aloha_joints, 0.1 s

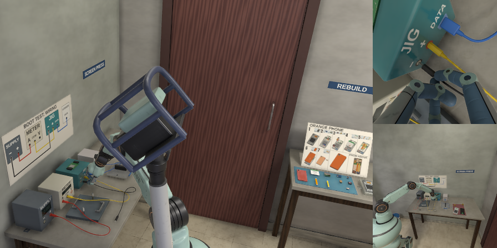R joints 44 57 68 44 37 102, 547 -444 848, 47 1 -88, -88 -3 -47, 12, tips 0 25 108, 7 4 141, -7 4 141. Torso joints 278. Base. Camera -250 989 2006, 17 -88 -43, -97 -22 8
[0.773, 0.988, 1.190, 0.762, 0.643, 1.786, 0.08, 0.000, 0.025, 0.108, 0.007, 0.004, 0.141, -0.007, 0.004, 0.141, 0.278, 0.000, 0.000, 0.000]

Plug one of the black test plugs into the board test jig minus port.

[0.769, 0.991, 1.182, 0.757, 0.644, 1.795, 0.00, 0.000, 0.025, 0.108, 0.000, 0.003, 0.138, 0.002, 0.002, 0.136, 0.278, 0.000, 0.000, 0.000]
